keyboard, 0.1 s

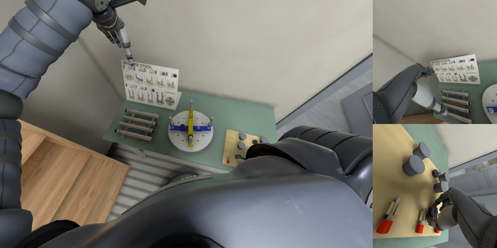R 442 796 151, 31 93 -21, 55 0 83, 17, tips 15 25 125, 15 70 126, 6 43 74, -10 40 66, -21 39 59. L -211 281 447, 0 100 0, 34 0 -94, 96, tips 15 12 123, 21 -106 124, 4 -106 125, -13 -107 122, -28 -104 102. Base. Head -20 62. Camera 820, 0 88 47, 100 0 0

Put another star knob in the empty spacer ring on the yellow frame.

R> x15 thumb 0 7 -2 index 1 -6 -2 middle 0 0 -1
